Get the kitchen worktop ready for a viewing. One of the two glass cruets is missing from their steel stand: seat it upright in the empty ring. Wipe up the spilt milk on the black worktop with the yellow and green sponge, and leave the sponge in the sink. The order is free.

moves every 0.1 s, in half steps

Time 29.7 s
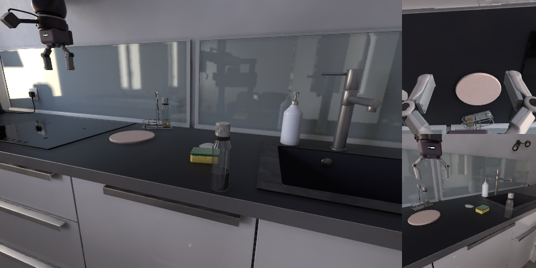C515 R407494393500600500405500532070e406445368

hold
R514500494501502498500
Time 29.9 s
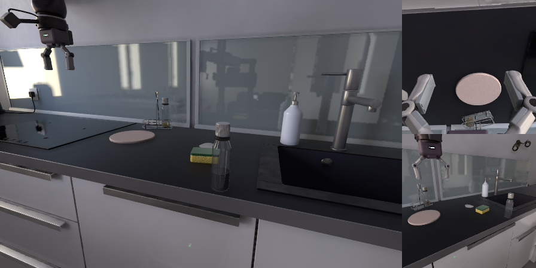C515 R407494393500600500405500533070e406445368

R536500482502508496500
R561500470504512495500
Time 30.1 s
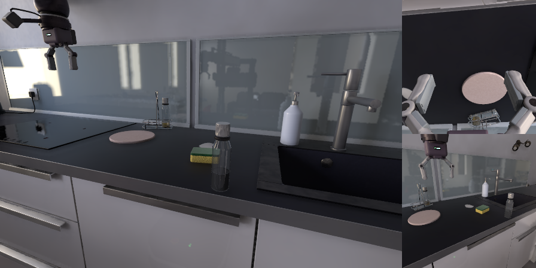C515 R412494390501600501407501536070e409445366

R585498459506516492500
R596498453507518490500
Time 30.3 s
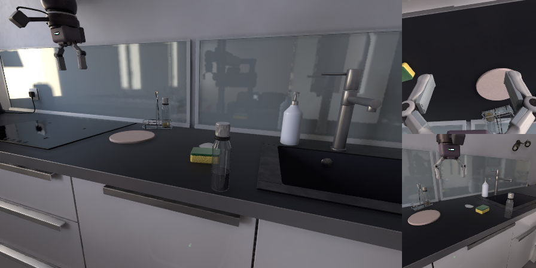C515 R422493385505600503409503542070e415445361

R596498453508520493500
R596498453508520493500
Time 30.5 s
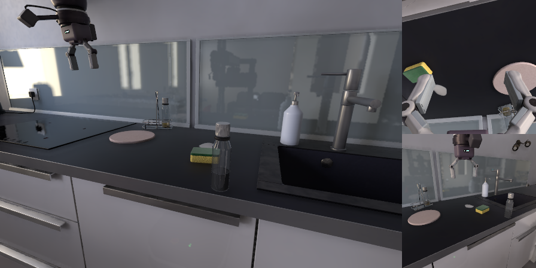C515 R433493380507600506413503549070e423445354

R596498453507520490500
R596496453507518490500
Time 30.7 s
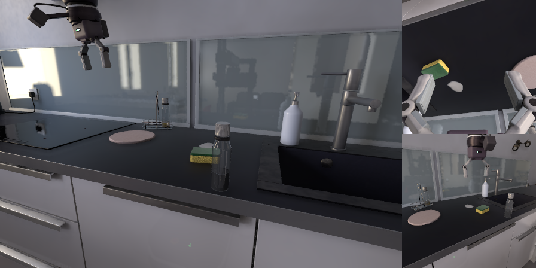C515 R444493375511599508417505556070e430445349

R596496453509518491500
R596496453509520491500
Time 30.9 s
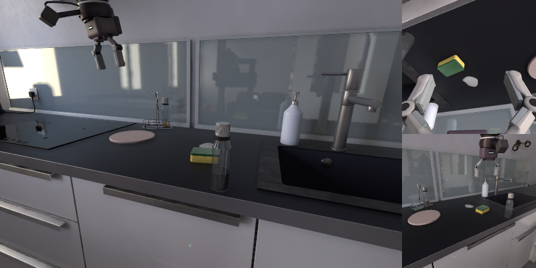C515 R455493370515598511421505562070e437445343

R597496452509520491500
R596496453508518493500
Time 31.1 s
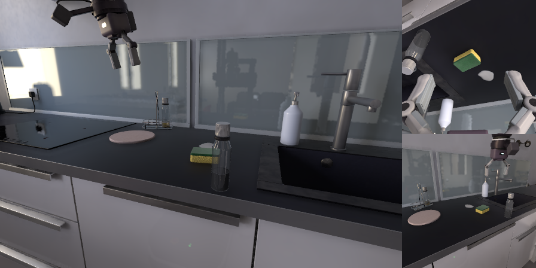C515 R465492364518597513426505567070e444445337

R598496454510518494500
R598494454511518492500
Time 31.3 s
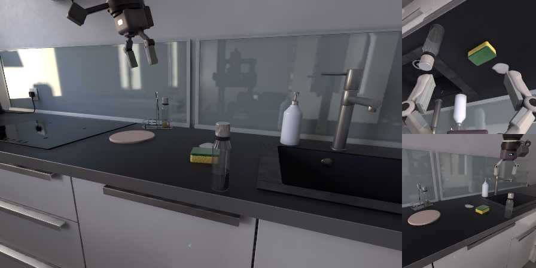C515 R476492359521597515431504572070e451445332

R596494453511518492500
R588494456510518494500
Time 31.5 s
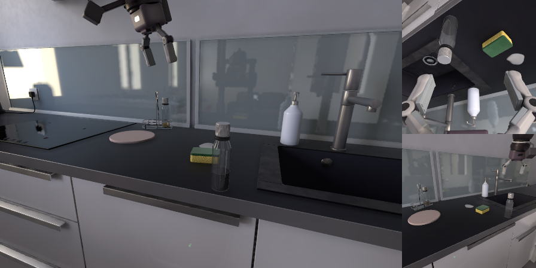C515 R486491354525595518436502577070e458445326

R581494462510516494500
R562496472507512495500
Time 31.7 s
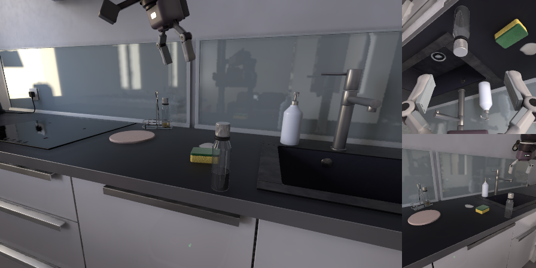C515 R493491351527594519440501580070e464445322

R542496483504508497500
R522498491502504496500
